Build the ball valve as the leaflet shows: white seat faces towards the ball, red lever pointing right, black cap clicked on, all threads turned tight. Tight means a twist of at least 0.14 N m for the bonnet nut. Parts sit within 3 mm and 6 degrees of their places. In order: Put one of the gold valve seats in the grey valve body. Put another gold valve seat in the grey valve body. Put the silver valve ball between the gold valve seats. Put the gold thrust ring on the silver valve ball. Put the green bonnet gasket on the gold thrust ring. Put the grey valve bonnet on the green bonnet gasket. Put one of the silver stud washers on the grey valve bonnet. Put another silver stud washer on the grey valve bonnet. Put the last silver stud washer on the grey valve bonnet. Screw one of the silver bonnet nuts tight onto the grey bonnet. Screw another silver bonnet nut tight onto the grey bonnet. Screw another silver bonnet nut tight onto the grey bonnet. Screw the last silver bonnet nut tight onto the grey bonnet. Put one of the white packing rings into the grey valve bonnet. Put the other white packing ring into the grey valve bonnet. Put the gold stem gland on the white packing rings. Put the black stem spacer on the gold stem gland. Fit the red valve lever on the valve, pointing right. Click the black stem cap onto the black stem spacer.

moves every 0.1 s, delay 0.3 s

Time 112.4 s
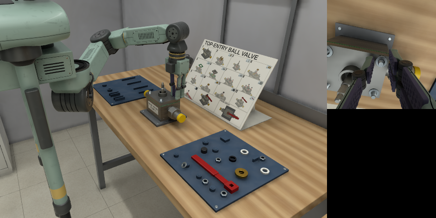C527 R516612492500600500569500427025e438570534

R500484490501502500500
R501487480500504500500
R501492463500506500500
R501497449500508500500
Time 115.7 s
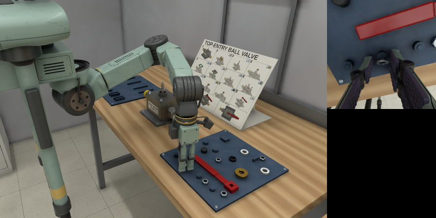C527 R519633409500600500527500404029e498568497

hold
hold
hold
hold
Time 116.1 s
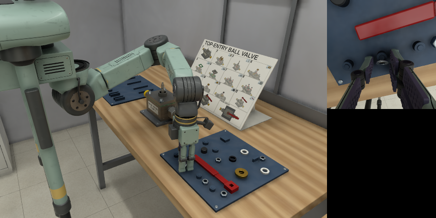C527 R519633409500600500527500404025e498568497

hold
R496499499
R493499498
R492499497
R492500497
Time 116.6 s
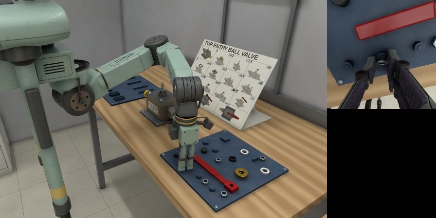C527 R519634409500600500527500404018e498568497

R494501497
R496501498500500500506
hold
hold
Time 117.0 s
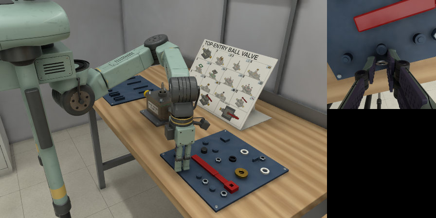C527 R515633408500600500527500404018e498567496

hold
hold
R500497500
R500494500
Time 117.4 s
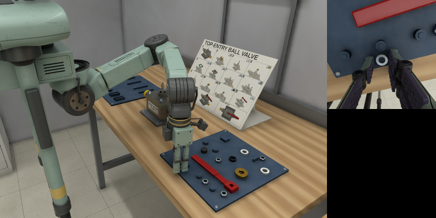C527 R514633407500600500527500404025e499567496

R500491500
R500490500
R500493500
hold
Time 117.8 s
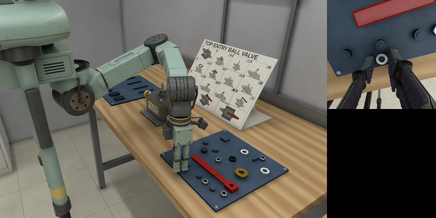C527 R514632407500600500527500404024e498567496

hold
R501497501500504500500
R502494501500507500500
R502497500500507500500
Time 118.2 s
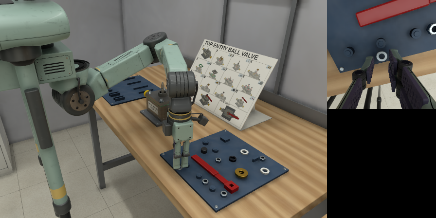C527 R514629407500600500527500404025e498565496

R501502500500506500500
hold
hold
hold
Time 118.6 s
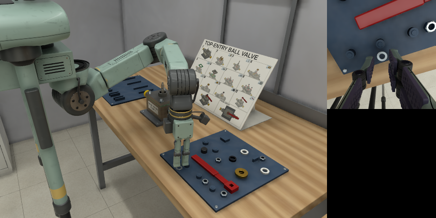C527 R515628407500600500520500402024e498565496

R500505500
R499510500
R499511500
R500509500
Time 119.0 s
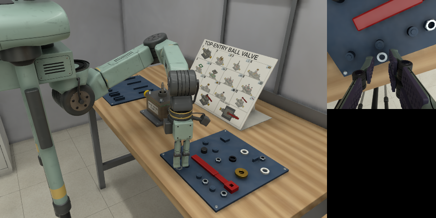C527 R515628408500600500517500401024e498566496

R500506500
R500504500
hold
R500501500
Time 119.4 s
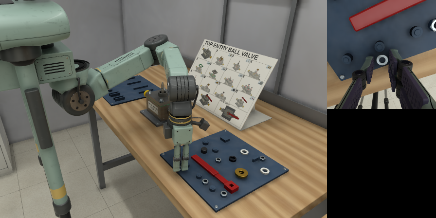C527 R515633408500600500517500401024e499568496

hold
hold
hold
R500500500500500500495
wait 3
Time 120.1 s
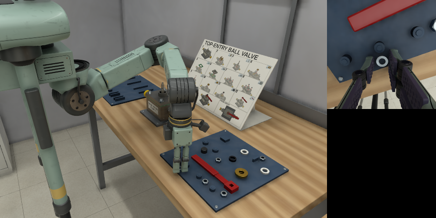C527 R515634407500600500517500401024e499568496

hold
R500504500
R500507500
hold
hold
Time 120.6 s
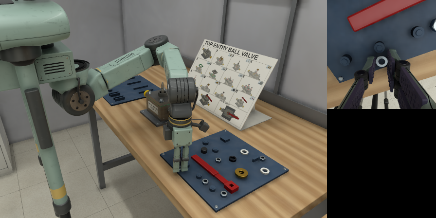C527 R515634407500600500517500401020e499568496

R500503500
R500499500
R500495500
R500493500e500501501
Re500501501
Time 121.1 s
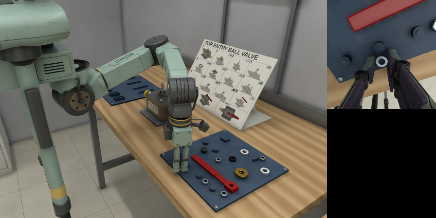C527 R515634407500600500517500401020e499568496

R500499500
hold
hold
R500493501
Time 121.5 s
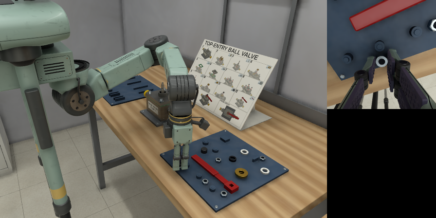C527 R515632408500600500517500401020e499568496

R499486504
R497480511
R495478519
R492476532
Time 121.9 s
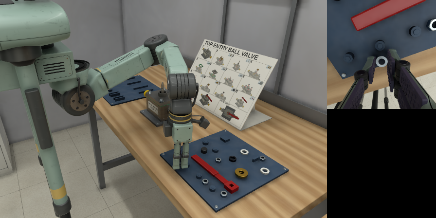C527 R515630408500600500517500401020e498567496

R488477542
R487481547e463505538
R487484549e461510537
R487486550
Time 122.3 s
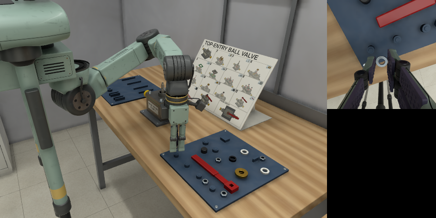C527 R512620419501600500517500401020e491564504

R486487550
R486488550e449503528
R486489550e444497523
R486489552e439493518
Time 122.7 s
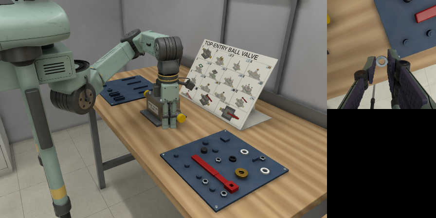C527 R506613440501600499517499401020e473567520

R486490551e441496513
R487490550e443496508
R486491551e443494503
R486492552e443490498
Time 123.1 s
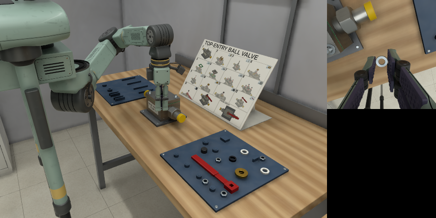C527 R500608462501600500517499401020e448567531

R486493550e451495496
R487496550e454495493
R488500546e463501494
R491505534e477506497
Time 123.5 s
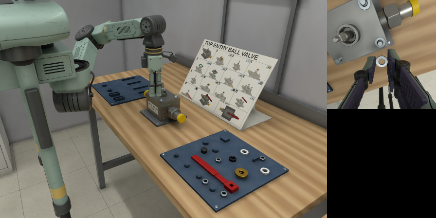C527 R494604484500600499517499401020e423565533

R495509519e488508500
R498510509e493502499
R499509503e496496497
R500506500e498496498
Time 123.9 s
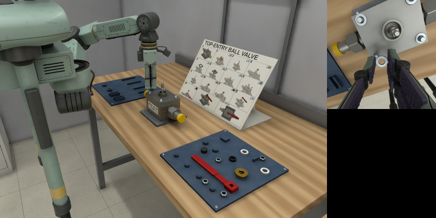C527 R489605501500600499517499401020e407566531

hold
hold
hold
R500501501
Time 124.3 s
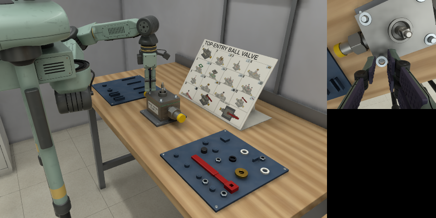C527 R489608503500600500517500401020e405566530

R500503501
R500506500
R501508500
R501508500
R500506500
hold
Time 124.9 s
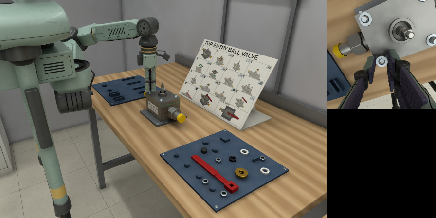C527 R489609503500600500517500401020e405567530

R500501500
hold
hold
R500500500500500500505
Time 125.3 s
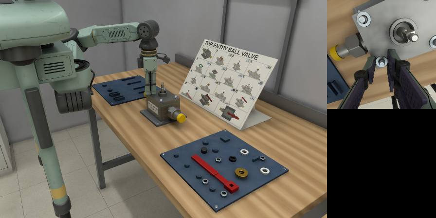C527 R489612503500600500517500401019e404568531

hold
hold
hold
hold
hold
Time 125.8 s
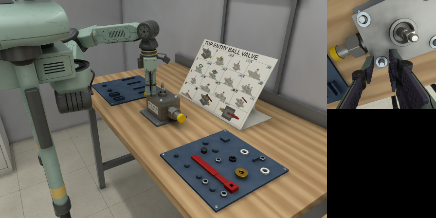C527 R489612503500600500517500401025e405568531

R500493500
R500487499500500500503
R502485492500498500500
R505487482500497500500
R511491467500495500500
R516495454500493500500
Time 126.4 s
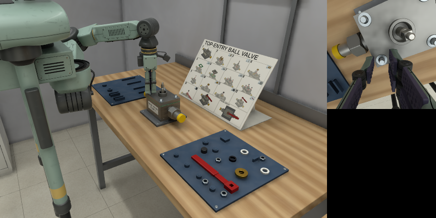C527 R489609503500600500517500401025e405567530

R521498447500491500500e546484500
R525501446500491500500e557492501
R528505447499492500500e565501500
R531506448499492500500e572508497
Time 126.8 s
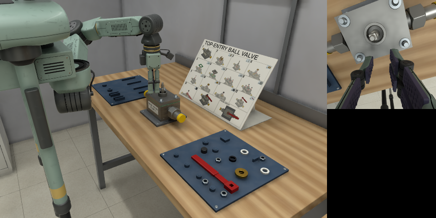C527 R493605489500600500524500403028e413558529

R534506449499492500500e569503489
R536507451499492499500e568506483
R537507454500492499500e563505478
R539508454499492499500e563510474
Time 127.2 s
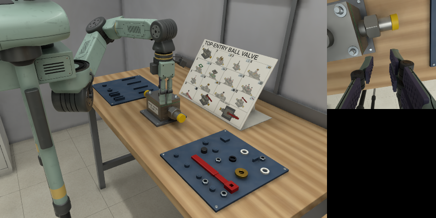C527 R505606467500600501536501407028e441557529

R539509455499492499500e557510470
R539511454499491500500e551503464
R539512455500491499500e545500461
R539514456500492499500e540500460
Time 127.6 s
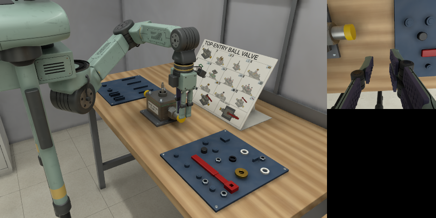C527 R521609446500600500547501412028e470559519

R534517461499493499500e533504464
R529520468499493499500
R520522479500495499500
R511521489500497499500
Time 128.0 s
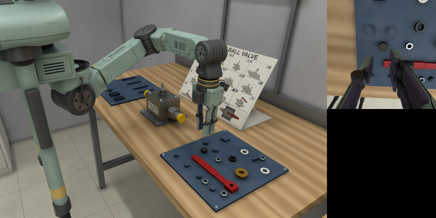C527 R538614426499600500558501419028e491560502

R505518497
R501514500
R500508500
hold
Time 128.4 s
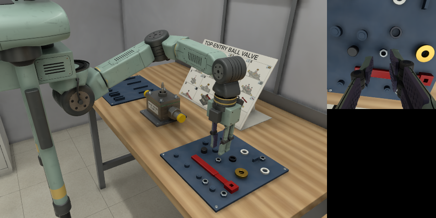C527 R547623415499600501564501423028e500563492

R500500501
hold
hold
hold
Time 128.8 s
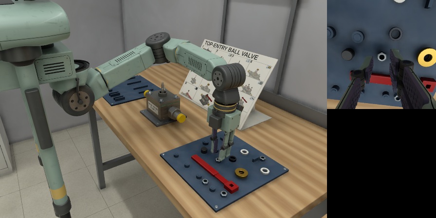C527 R547627415500600500564500424027e500565492

R501505500
R502510501
R502512500500499500500
R501511500
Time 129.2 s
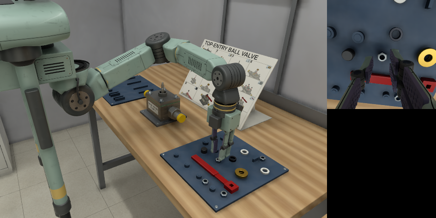C527 R547627415500600500564500424028e500565492

R500508500
R500506500
hold
R500501500
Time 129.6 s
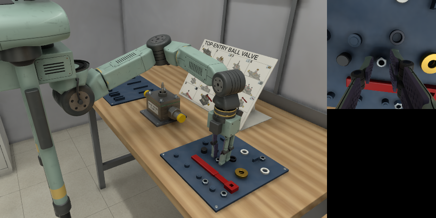C527 R548632415500600500565500424027e501567492

R500500500500500499486
hold
hold
hold
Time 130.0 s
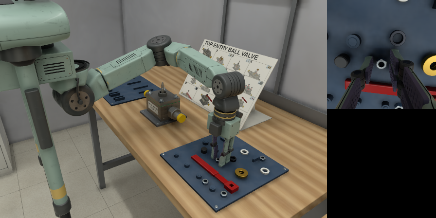C527 R548633415500600500565500424027e501568493

hold
hold
R499492501
R498483503500498500500
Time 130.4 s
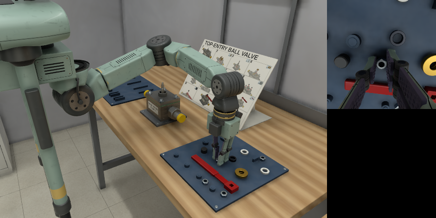C527 R548633415500600500565500424016e501567493

R493475510500494500500
R487472519500490501500e484489517
R479472530500485501500e479499528
R473473540500481500500e470499536
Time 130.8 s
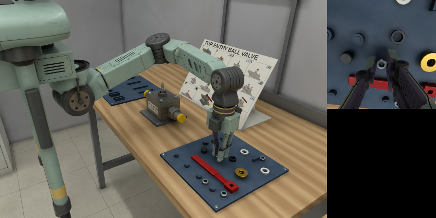C527 R547628416500600500567500426016e500566493

R469476546500479500500
R467479548500479501500
R468483547500479501500
R468484547500478501500
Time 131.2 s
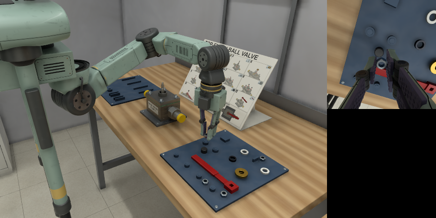C527 R537616431501600500583499444016e490563504

R467485548500478501500e447495527
R467486548501478501500e446498523
R466488549501478501500
R467490549500478501500
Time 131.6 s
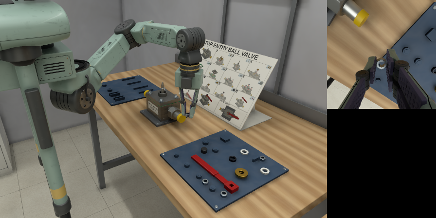C527 R523608451501600499596499473016e468558519

R468494547500479501500
R472498541500481501500e451506508
R480503530500485501500
R489508517500490501500
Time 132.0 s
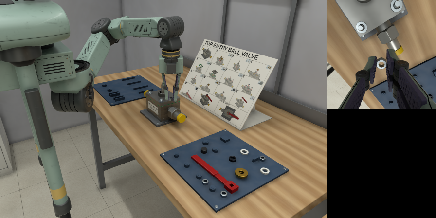C527 R508603472501600500600499506016e442557528

R495510507500495501500
R498509503
R500506501
R501502500501500500500
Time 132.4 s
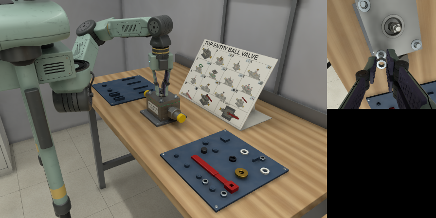C527 R501605483501600500597500525016e425560531

hold
hold
R500502500
R500503500
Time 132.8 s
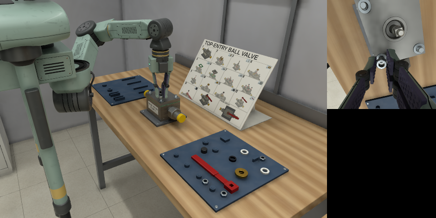C527 R501607484500600500597500526016e425561531

R500503500
R500503500
R500503500
R500503499
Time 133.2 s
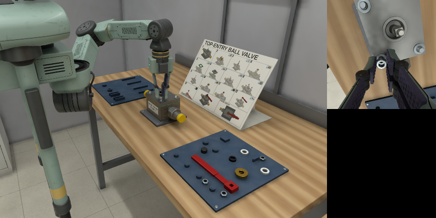C527 R501608484500600500597500526016e425561531

hold
hold
R500500500
R500497499
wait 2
